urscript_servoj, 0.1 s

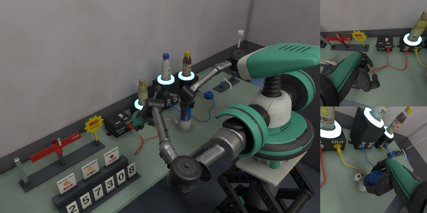R joints 109 2 -106 91 -104 102 -41, 468 42 100, 1 1 -100, 62 -78 0, 45, tips 15 14 124, 21 72 125, 4 77 125, -13 72 122, -28 90 109. L joints 87 98 -69 128 80 -66 72, 443 328 193, 6 -40 -91, -87 -47 16, 14, tips 17 -26 106, 17 -68 108, 7 -44 74, -10 -40 66, -22 -40 59. Torso joints 230. Base. Camera -330 953 1012, 60 -55 -58, -68 -73 -1
servoj([1.9098, 0.0309, -1.8505, 1.5912, -1.8067, 1.7802, -0.7204]) # right
rq_move(136) # right
set_thumb([0.015, 0.014, 0.124]) # right
set_index([0.021, 0.072, 0.125]) # right
set_middle([0.004, 0.077, 0.125]) # right
set_ring([-0.013, 0.072, 0.122]) # right
set_little([-0.028, 0.090, 0.109]) # right
servoj([1.5162, 1.7038, -1.2081, 2.2425, 1.4033, -1.1537, 1.2563]) # left
rq_move(217) # left
set_thumb([0.017, -0.026, 0.106]) # left
set_index([0.017, -0.068, 0.108]) # left
set_middle([0.007, -0.044, 0.074]) # left
set_ring([-0.010, -0.040, 0.066]) # left
set_little([-0.022, -0.040, 0.059]) # left
set_torso([0.230])
set_base([0.000, 0.000, 0.0000])

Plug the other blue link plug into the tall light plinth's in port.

servoj([1.8894, -0.0025, -1.8412, 1.5157, -1.7555, 1.8418, -0.6287]) # right
rq_move(175) # right
set_thumb([0.014, 0.029, 0.122]) # right
set_index([0.020, 0.065, 0.124]) # right
set_middle([0.004, 0.071, 0.124]) # right
set_ring([-0.012, 0.069, 0.121]) # right
rq_move(216) # left
set_index([0.017, -0.068, 0.107]) # left
set_ring([-0.010, -0.041, 0.066]) # left
set_little([-0.021, -0.040, 0.058]) # left
set_base([0.000, 0.000, -0.0001])
